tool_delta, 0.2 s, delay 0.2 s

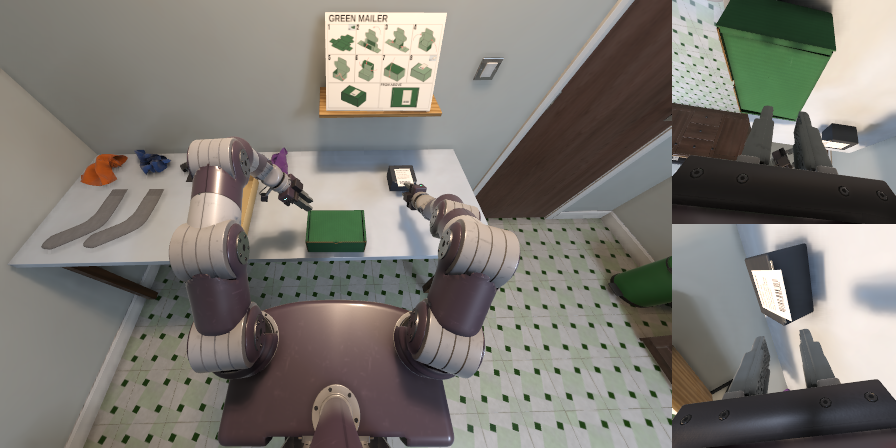R 307 737 653, -11 51 86, -2 86 -51, 36. L -104 661 514, 57 82 0, 0 0 100, 26. Base. Head 0 57. Camera 1645, 0 84 54, 100 0 0

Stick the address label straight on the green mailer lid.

R526501505511509496501 L500500500 B500500500 E501500
